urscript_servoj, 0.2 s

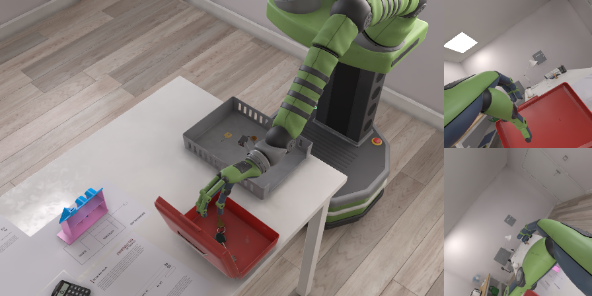R joints -18 6 -2 130 19 -44 54, 653 -122 582, 75 66 -7, 66 -75 1, 118, tips 15 -28 141, 23 110 144, 6 110 144. L joints -7 66 -25 65 -14 -30 14, 977 248 229, 67 -4 -74, -74 5 -67, 68, tips 15 1 145, 23 -82 144, 6 -83 144. Torso joints 524. Camera 1570 832 1345, -50 -46 -73, -67 74 -1
servoj([-0.3103, 0.1023, -0.0270, 2.2775, 0.3266, -0.7673, 0.9480]) # right
rq_move(0) # right
set_thumb([0.015, -0.028, 0.141]) # right
set_index([0.023, 0.110, 0.144]) # right
set_middle([0.006, 0.110, 0.144]) # right
servoj([-0.1261, 1.1567, -0.4388, 1.1321, -0.2508, -0.5294, 0.2459]) # left
rq_move(107) # left
set_thumb([0.015, 0.001, 0.145]) # left
set_index([0.023, -0.082, 0.144]) # left
set_middle([0.006, -0.083, 0.144]) # left
set_torso([0.524])

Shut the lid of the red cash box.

servoj([-0.3103, 0.1029, -0.0271, 2.2767, 0.3265, -0.7669, 0.9481]) # right
servoj([-0.0808, 1.2466, -0.4146, 0.9470, -0.2856, -0.4448, 0.2773]) # left
set_index([0.023, -0.083, 0.144]) # left
